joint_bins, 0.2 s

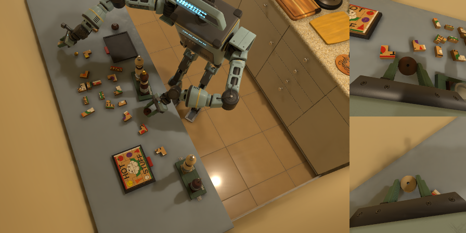R joints 122 65 -121 63 -131 49 84, 593 -738 50, 40 -66 -63, -85 -52 1, 43. L joints 107 28 -91 96 -137 48 53, 640 27 71, 65 -40 -64, -53 -85 0, 47. Torso joints 413. Base. Camera 1221 464 1514, -41 -18 -90, -59 80 10

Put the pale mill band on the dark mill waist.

143 132 125 165 117 151 141 88 148 144 126 132 166 120 97 97 129 128 128 128
